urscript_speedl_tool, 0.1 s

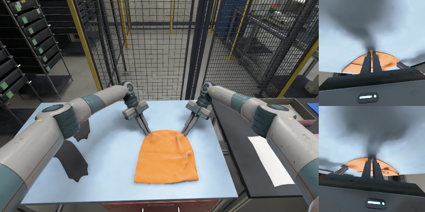R 139 676 509, -48 74 -47, 70 0 -71, 8. L -66 676 509, 40 83 -39, 71 -1 71, 7. Base. Camera 1545, 0 69 73, 100 0 0

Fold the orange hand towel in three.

speedl(in_tool([-0.004, -0.005, -0.003, 0.00, 0.00, 0.00]), a=5) # right
rq_move(246) # right
speedl(in_tool([-0.005, 0.002, -0.003, -0.02, -0.03, 0.01]), a=5) # left
rq_move(248) # left
set_base([0.000, 0.000, 0.00])
